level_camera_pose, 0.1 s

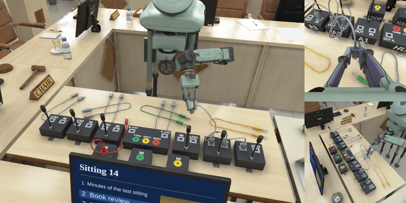R 197 710 921, 8 62 -78, -99 0 -10, 17. Base. Camera 827, 1 60 80, 100 -1 0
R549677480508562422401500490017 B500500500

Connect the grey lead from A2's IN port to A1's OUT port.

R549676472503550414400500497000
